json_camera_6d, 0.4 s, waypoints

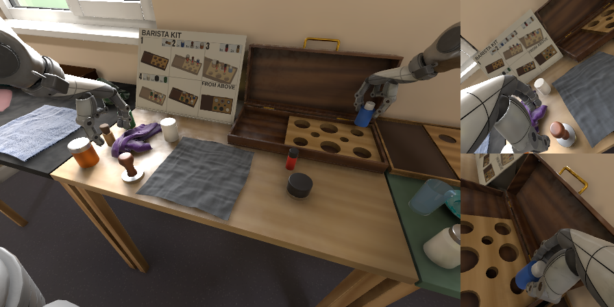R 419 -133 632, -1 74 67, -44 -60 67, 31, tips 14 26 134, 26 74 135, 7 72 136, -11 47 60. L -269 -51 474, 0 75 66, -29 63 -72, 56, tips 13 -15 134, 25 -87 135, 7 -87 135, -11 -44 71. Base. Head 17 41. Camera 431, 0 -75 -66
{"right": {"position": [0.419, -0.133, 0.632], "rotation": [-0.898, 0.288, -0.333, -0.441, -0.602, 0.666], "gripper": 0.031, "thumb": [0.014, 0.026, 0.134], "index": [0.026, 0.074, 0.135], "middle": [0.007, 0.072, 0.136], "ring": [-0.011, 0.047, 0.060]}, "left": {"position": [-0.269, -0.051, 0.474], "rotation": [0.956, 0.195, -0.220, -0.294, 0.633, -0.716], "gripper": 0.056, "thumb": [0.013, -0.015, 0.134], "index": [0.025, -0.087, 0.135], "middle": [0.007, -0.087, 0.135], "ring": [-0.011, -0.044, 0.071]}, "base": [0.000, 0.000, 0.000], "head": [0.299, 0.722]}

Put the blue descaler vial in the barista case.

{"right": {"position": [0.419, -0.114, 0.648], "rotation": [-0.898, 0.288, -0.333, -0.440, -0.604, 0.664], "gripper": 0.016, "thumb": [0.014, 0.046, 0.129], "index": [0.024, 0.063, 0.132], "middle": [0.007, 0.064, 0.133], "ring": [-0.011, 0.046, 0.061]}, "left": {"position": [-0.269, -0.051, 0.474], "rotation": [0.956, 0.195, -0.220, -0.294, 0.633, -0.716], "gripper": 0.056, "thumb": [0.013, -0.015, 0.134], "index": [0.025, -0.087, 0.135], "middle": [0.007, -0.087, 0.135], "ring": [-0.011, -0.044, 0.071]}, "base": [0.000, 0.000, 0.000], "head": [0.298, 0.722]}
